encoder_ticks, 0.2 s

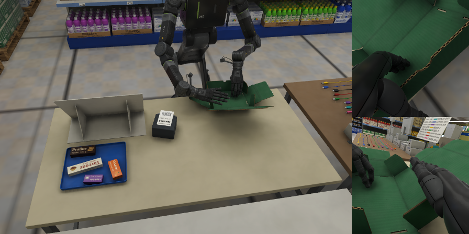R joints 47 22 -43 44 119 -60 -66, 567 -98 838, -10 63 -77, 59 66 47, 28, tips 55 104 74, 27 142 99, 4 153 102, -18 145 98, -40 122 86. L joints 26 24 -47 102 16 -66 30, 463 76 795, 4 -1 -100, -94 34 -4, 96, tips 15 8 123, 21 -105 124, 4 -106 125, -12 -107 122, -28 -104 102. Torso joints 335. Base. Camera 1632 -639 1843, -68 19 -71, 25 97 2
2583,2299,1557,2552,3400,1361,1296,28,55,104,74,27,142,99,4,153,102,-18,145,98,-40,122,86,2339,2325,1518,3209,2226,1296,2395,96,15,8,123,21,-105,124,4,-106,125,-12,-107,122,-28,-104,102,335,0,0,2048

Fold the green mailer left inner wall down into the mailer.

2587,2261,1577,2459,3409,1332,1212,28,55,104,75,27,144,96,4,153,102,-18,145,98,-40,122,85,2341,2323,1514,3196,2240,1281,2390,84,16,8,123,21,-106,124,4,-90,128,-12,-107,122,-28,-105,102,335,0,0,2048
